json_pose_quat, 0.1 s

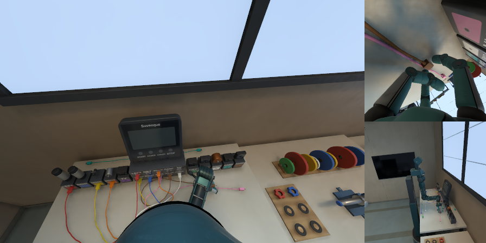R 325 -216 11, 8 -55 -83, 12 -82 56, 37, tips 0 29 107, 22 13 152, -22 13 153. Base. Head -8 45. Camera 110 -12 805, 70 -10 -71, -14 -99 0
{"arm": {"position": [0.325, -0.216, 0.011], "rotation": [0.291, 0.954, 0.070, 0.023], "gripper": 0.037, "thumb": [0.000, 0.029, 0.107], "index": [0.022, 0.013, 0.152], "middle": [-0.022, 0.013, 0.153]}, "base": [0.000, 0.000, 0.000], "head": [-0.145, 0.790]}

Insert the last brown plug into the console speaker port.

{"arm": {"position": [0.324, -0.216, 0.011], "rotation": [0.291, 0.951, 0.099, 0.031], "thumb": [0.000, 0.029, 0.106]}}
